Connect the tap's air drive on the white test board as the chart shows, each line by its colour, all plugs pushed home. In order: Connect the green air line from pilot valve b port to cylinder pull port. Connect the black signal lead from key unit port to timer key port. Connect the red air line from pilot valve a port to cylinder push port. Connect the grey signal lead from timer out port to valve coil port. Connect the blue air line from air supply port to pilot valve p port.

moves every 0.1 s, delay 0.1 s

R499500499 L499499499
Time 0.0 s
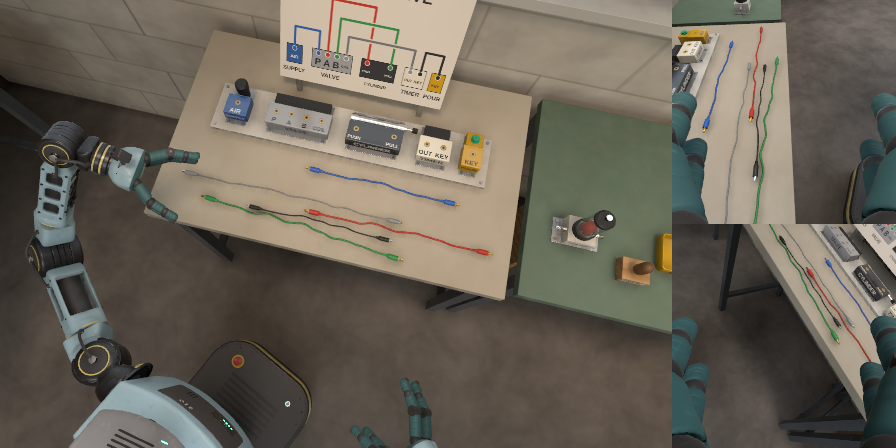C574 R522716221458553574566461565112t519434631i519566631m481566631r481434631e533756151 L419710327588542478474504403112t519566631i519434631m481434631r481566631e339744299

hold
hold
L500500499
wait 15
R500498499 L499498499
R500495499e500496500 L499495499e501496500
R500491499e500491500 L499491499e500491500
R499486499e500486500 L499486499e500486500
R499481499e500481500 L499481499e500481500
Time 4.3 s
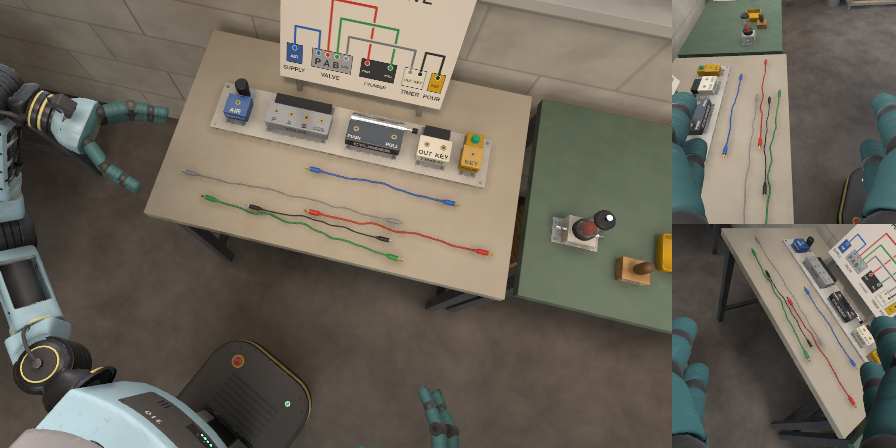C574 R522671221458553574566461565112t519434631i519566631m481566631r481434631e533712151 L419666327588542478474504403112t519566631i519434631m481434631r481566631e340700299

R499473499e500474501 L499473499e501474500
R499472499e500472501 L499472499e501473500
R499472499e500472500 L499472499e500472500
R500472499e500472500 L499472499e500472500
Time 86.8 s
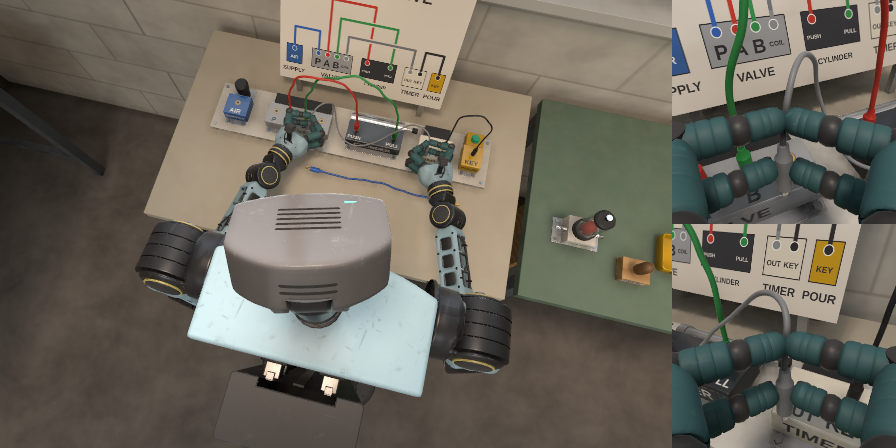C574 R557757376489516598599497512000t519494609i519508609m481511608r481489609e565735247 L484756394551516585585506448000t519507609i519494609m481489609r481511608e423736279

R505502511508524500500 L511503509507478495500
R505503511508524500500 L510504510507478495500
R505503511508524500500 L509504510506478495500
R505503511508522500500 L507504510506480495500
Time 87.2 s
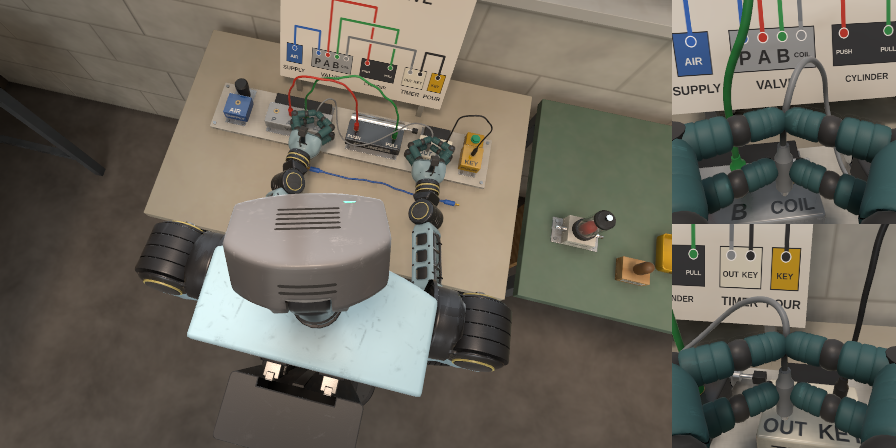C574 R560758380515507599599498485000t519494609i519508609m481511608r481489609e548737250 L487758398530506595595504470000t519507609i519494609m481489609r481511608e439737277

R504503511507520500500 L505504509505482496500
R504505512505514500500 L504507511504487497500
R504507514 L504509513
R503506511501504500500 L503507511
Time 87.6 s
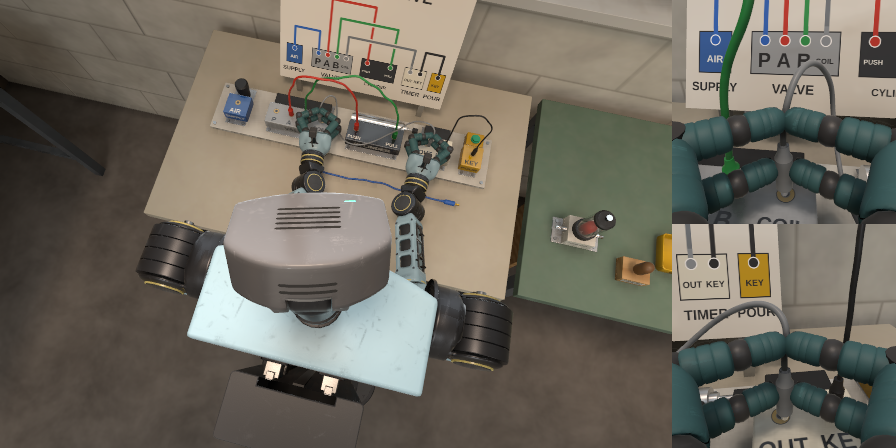C574 R562760384535500594594500465000t519494609i519508609m481511608r481489609e541736258 L488759402512500599599501488000t519507609i519494609m481489609r481511608e448736281

hold
hold
hold
hold
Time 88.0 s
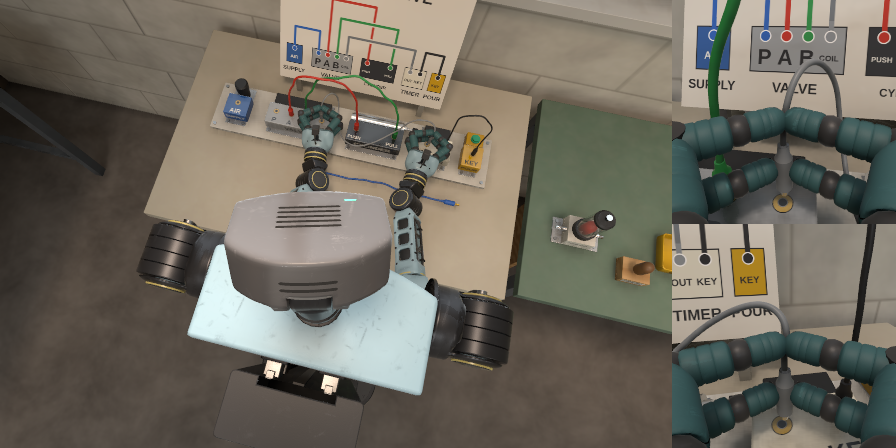C574 R563761386537500593593500463000t519494609i519508609m481511608r481489609e542736263 L489761404510499599599500490000t519507609i519494609m481489609r481511608e449735286

hold
hold
hold
R499499500 L500500500
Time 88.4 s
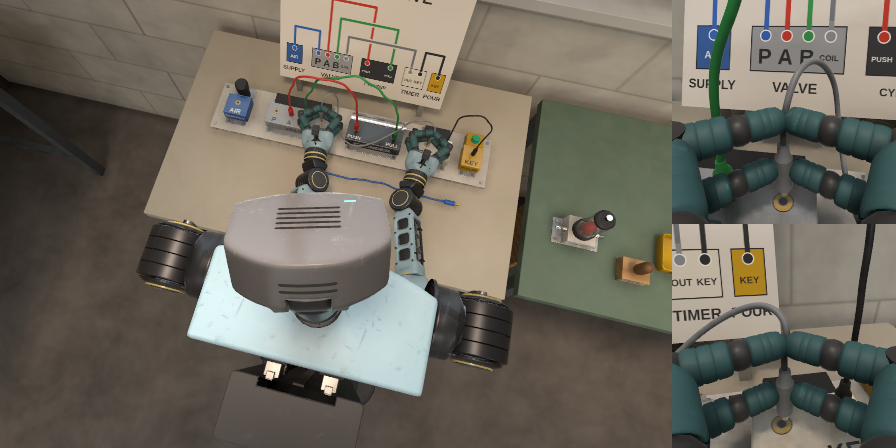C574 R563761386537500593593500463000t519494609i519508609m481511608r481489609e542736263 L489761404510500599599500490000t519507609i519494609m481489609r481511608e449735286

hold
hold
hold
R499502499 L499502499
R498504499 L498504498
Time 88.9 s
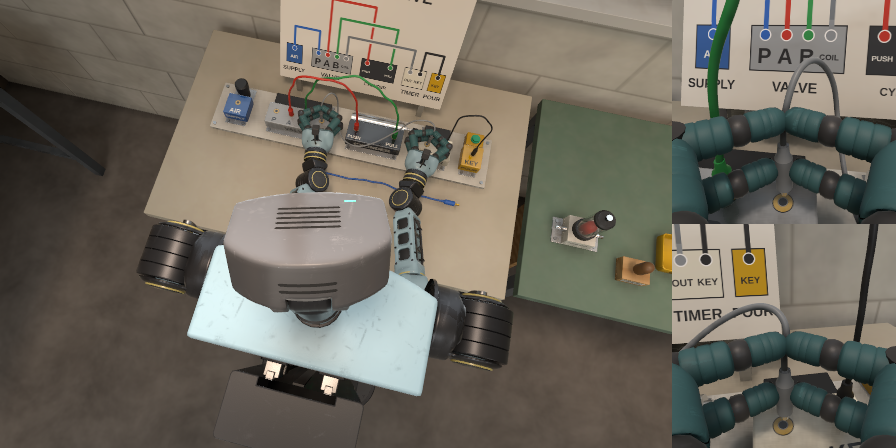C574 R563761386537500593593500463000t519495609i519508609m481511608r481489609e541735263 L489761404510500599599500490000t519507609i519494609m481489609r481511608e449735286

R498505499 L498505498
R499504500 L499504499
R500503500 L499503500
R500502500 L500502500
